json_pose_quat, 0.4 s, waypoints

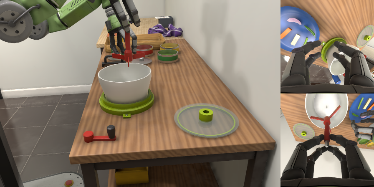R 466 -131 267, 35 -1 -94, 4 100 0, 10, tips 18 -13 146, 18 13 146, -18 5 145, -18 -5 145. L 480 20 133, 16 -35 -92, 41 -83 38, 33, tips 18 25 146, 18 -25 147, -18 -25 146, -18 24 147. Base. Camera 264 -887 410, 25 86 -44, 95 -30 -5
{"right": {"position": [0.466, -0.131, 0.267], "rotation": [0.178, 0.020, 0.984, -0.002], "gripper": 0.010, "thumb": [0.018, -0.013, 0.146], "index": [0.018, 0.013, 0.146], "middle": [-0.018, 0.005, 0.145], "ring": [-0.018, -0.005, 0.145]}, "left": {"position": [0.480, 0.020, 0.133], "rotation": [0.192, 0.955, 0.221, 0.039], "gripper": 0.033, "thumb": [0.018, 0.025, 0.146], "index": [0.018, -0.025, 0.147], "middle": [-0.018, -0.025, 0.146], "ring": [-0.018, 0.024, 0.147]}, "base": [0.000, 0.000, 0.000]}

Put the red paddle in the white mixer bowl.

{"right": {"position": [0.448, -0.129, 0.190], "rotation": [0.170, 0.020, 0.985, -0.003], "gripper": 0.000, "thumb": [0.018, 0.000, 0.140], "index": [0.018, -0.008, 0.137], "middle": [-0.018, -0.011, 0.136], "ring": [-0.018, 0.011, 0.136]}, "left": {"position": [0.521, 0.045, 0.119], "rotation": [0.191, 0.945, 0.262, 0.051], "ring": [-0.018, 0.025, 0.146]}}
